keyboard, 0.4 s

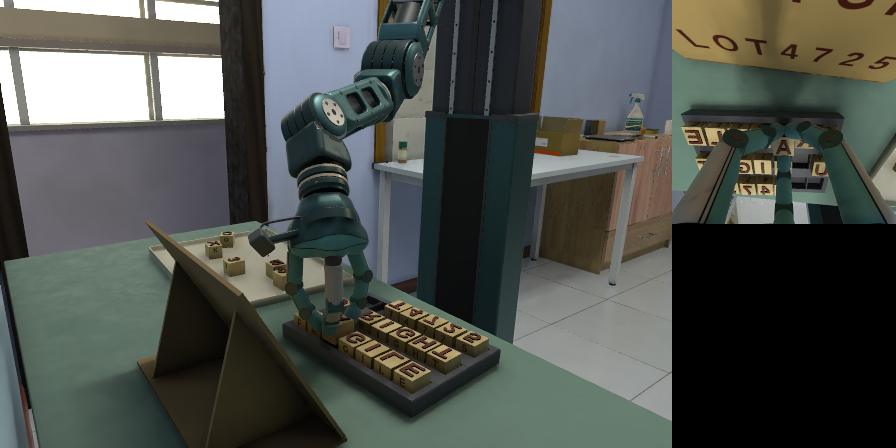R -8 279 562, 2 100 -2, -20 2 98, 21, tips 0 -9 152, 8 5 152, -32 19 154. Base. Camera 332, 0 27 96, 100 -1 0

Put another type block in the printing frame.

> f10 x14
